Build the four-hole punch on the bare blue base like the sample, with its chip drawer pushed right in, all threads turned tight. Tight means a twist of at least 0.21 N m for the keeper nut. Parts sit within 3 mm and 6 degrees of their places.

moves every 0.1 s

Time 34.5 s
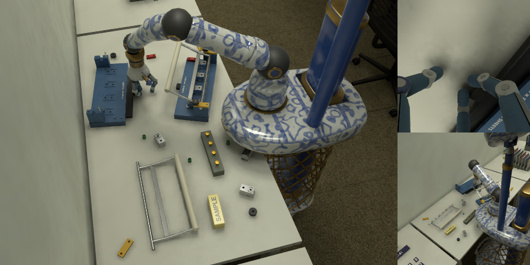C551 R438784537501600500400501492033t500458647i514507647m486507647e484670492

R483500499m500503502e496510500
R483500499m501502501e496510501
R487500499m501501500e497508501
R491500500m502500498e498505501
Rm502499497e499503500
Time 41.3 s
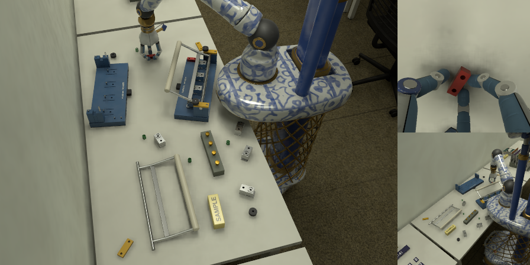C551 R444785594500600501523500403025t500469650i513508647m487507647e488665556

Rt500515499
Rt500516498
Rt500516497
Rt500518495
Rt500521492i501496499
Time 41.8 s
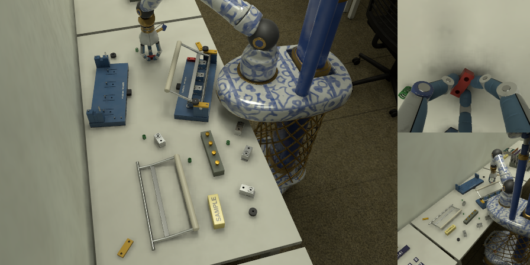C551 R444785594500600501523500403018t500485649i513512647m487512647e489665556

Rt500524488i501492499m499494499
Rt500524485i501487498m499489498
Rt500522486i499484497m500485497
R500500500t500520486i496483496m502483496
R500495500
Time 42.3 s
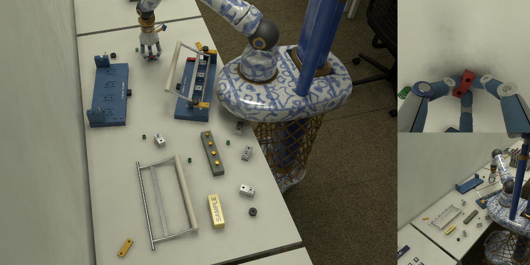C551 R444785594500600500523500403017t500486647i513512647m487512647e488665556

R500489500
R500486500
R500486500
R500491500
hold
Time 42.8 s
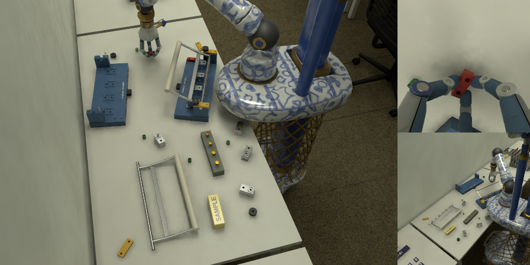C551 R444779594500600500523500403017t500486647i513512648m487512647e490661555

hold
hold
R495497479500501500500
R489495458499502500500
R487494451e495493469
R488495452500502499500
